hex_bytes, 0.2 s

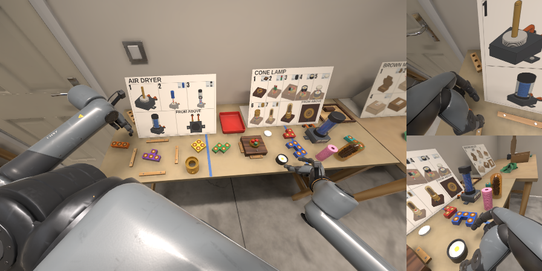R 394 533 262, -30 71 64, 94 10 33, 43, tips 17 6 123, 27 87 125, 6 44 75, -13 41 67. L -341 468 409, 36 93 -8, 66 -32 -68, 15, tips 17 -24 123, 25 -68 125, 6 -44 75, -13 -40 67. Base. Head 28 52. Camera 587, 0 79 62, 100 0 0

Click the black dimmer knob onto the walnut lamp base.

8008008008008008008D880080080080080080080080080080080080072761B8139BA76183AD8B800800800800800800800800800800800800800800800800800
